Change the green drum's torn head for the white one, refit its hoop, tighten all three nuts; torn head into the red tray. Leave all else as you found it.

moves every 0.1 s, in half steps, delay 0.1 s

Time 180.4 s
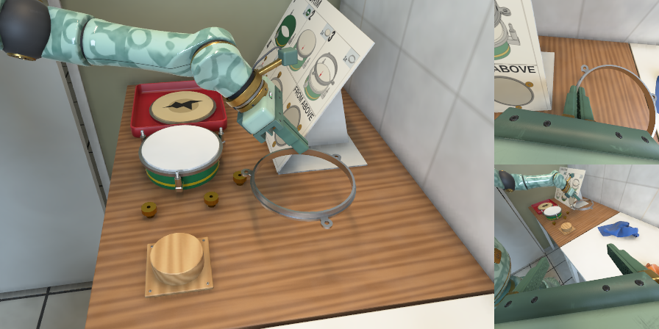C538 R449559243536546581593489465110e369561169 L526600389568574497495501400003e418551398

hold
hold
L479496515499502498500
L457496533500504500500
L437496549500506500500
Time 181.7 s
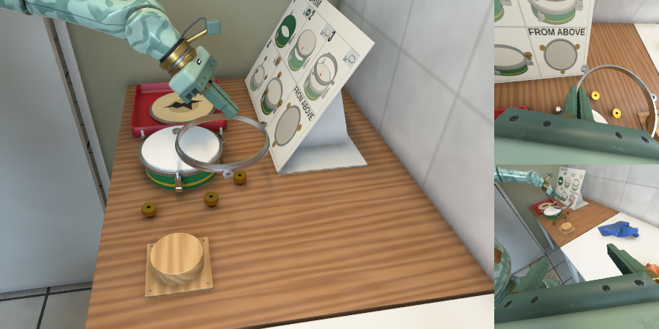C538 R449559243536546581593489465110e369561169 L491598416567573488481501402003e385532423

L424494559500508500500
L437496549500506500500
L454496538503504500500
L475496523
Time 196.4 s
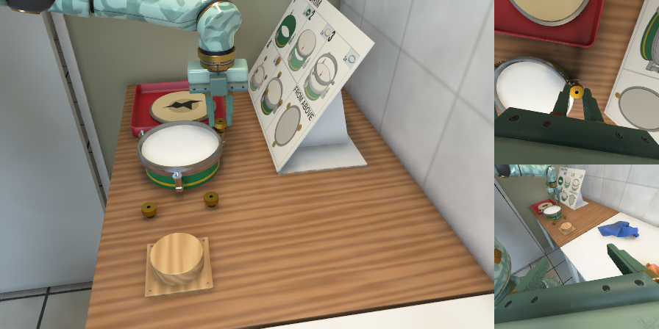C538 R449559243536546581593489465110e369561169 L488609421500600499599500488024e419536406

L500500503501606502500
L498500501501606502500
L498500501503606500500
L500500500504608502500
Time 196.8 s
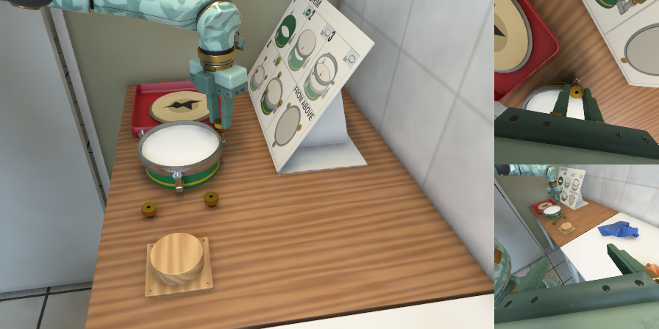C538 R449559243536546581593489465110e369561169 L488609421501600499561499421024e419534407

L500500500503608503500
L500500500501604502500
L500500500501606502500
L500500500501606502500
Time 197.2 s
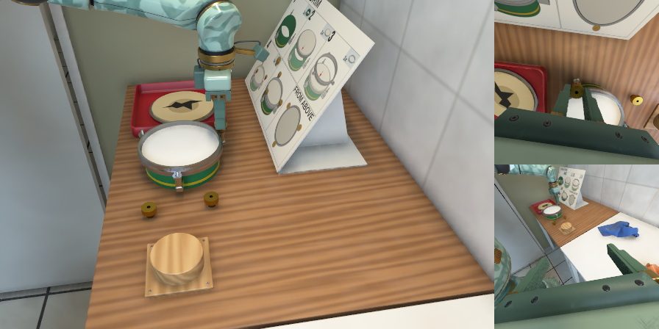C538 R449559243536546581593489465110e369561169 L488610421500600500484500401024e420533407

L500500500501604502500
L500500500501608502500
L500500500501608502500
L500500500501606502500
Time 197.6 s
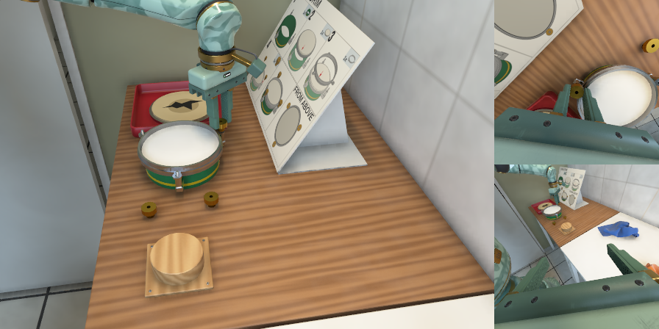C538 R449559243536546581593489465110e369561169 L488610422500600500418500443024e421531407

L500500500501604502500
L500500500501606502500
L500500500501598502500
L498500501501562502500
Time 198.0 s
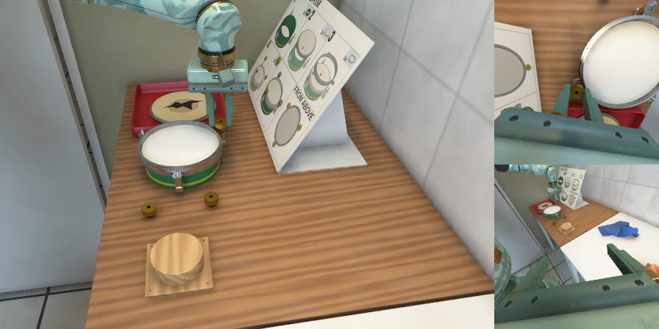C538 R449559243536546581593489465110e369561169 L488610422500600500402500519024e421530407

hold
hold
hold
L500500500500500500512
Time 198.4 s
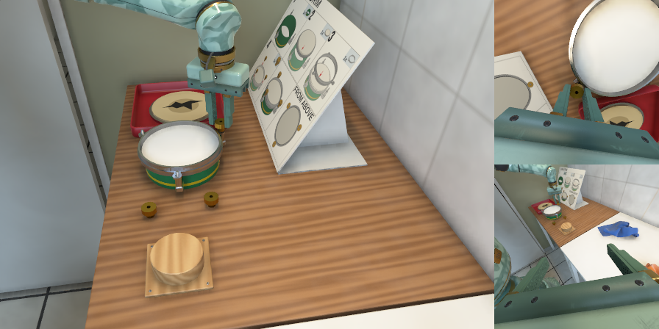C538 R449559243536546581593489465110e369561169 L488610422500600500407500536024e421530407

hold
hold
hold
L499498498500476500500
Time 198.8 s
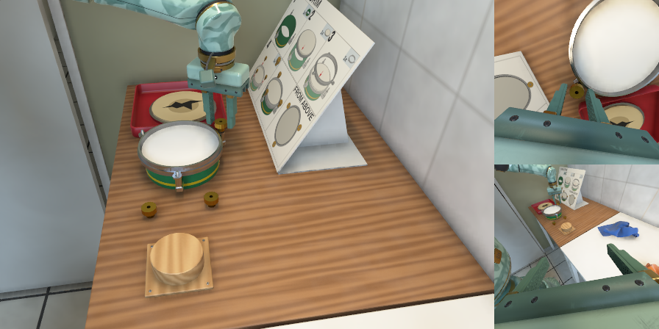C538 R449559243536546581593489465110e369561169 L488610422500600500407500536036e421530407

L499500498500434500500
L498500501500404500500
L500500500499396498500
L500500500499394498500
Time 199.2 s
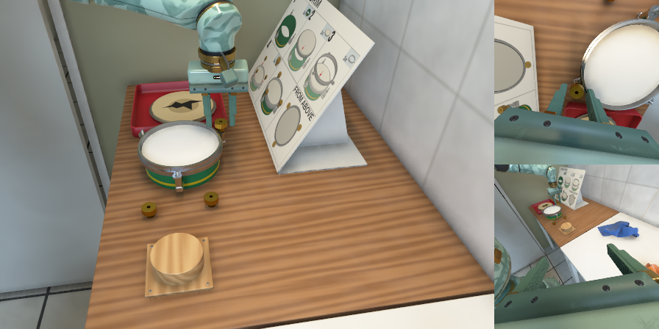C538 R449559243536546581593489465110e369561169 L488610422500600500403500475036e421531407

L499500498499392498500e494512499
L499498498499394498500
L498498501502394499500
L500498500502396499500
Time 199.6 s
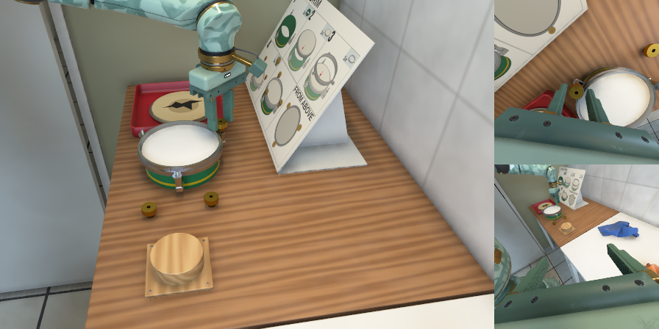C538 R449559243536546581593489465110e369561169 L488610422500600500452500412036e420533407

L499500498499396498500
L499500498499394498500
L500500500499394498500
L500500500499394498500
